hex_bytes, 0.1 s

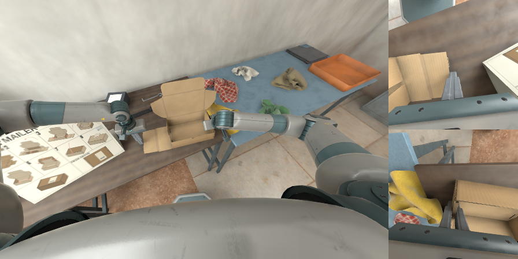R 92 647 447, -13 87 48, -96 1 -27, 9. L -303 659 346, -1 100 0, -96 -1 -27, 0. Base. Head -6 57. Camera 679, 0 84 54, 100 0 0

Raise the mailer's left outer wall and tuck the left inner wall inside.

800800800800800800F1C8077A2769800800800FFC800800800800800
